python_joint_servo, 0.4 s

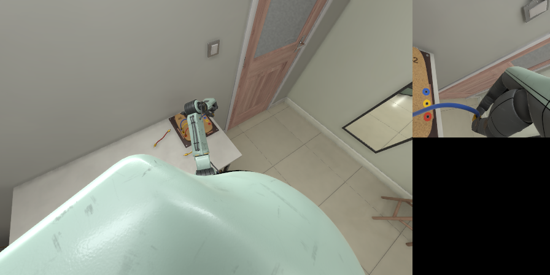R joints -54 19 96 -36 -79 16, 541 416 1011, 30 -25 -92, 88 46 16, 0, tips 18 43 149, 21 70 151, 8 54 76, -14 51 68. Torso joints 758. Base. Head 43 60. Camera 79 45 1721, 37 34 -87, 68 -74 0
arm.servo_j([-0.939, 0.339, 1.668, -0.622, -1.379, 0.278])
arm.gripper.move(0.000)
arm.move_thumb(0.018, 0.043, 0.149)
arm.move_index(0.021, 0.070, 0.151)
arm.move_middle(0.008, 0.054, 0.076)
arm.move_ring(-0.014, 0.051, 0.068)
torso.move(0.758)
base.move(0.000, 0.000, 0.000)
head.move(0.742, 1.049)

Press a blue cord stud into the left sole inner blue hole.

arm.servo_j([-0.967, 0.612, 1.281, -0.716, -1.688, 0.571])
arm.move_thumb(0.021, 0.064, 0.142)
arm.move_index(0.025, 0.047, 0.143)
arm.move_middle(0.008, 0.053, 0.076)
base.move(0.000, 0.000, -0.001)
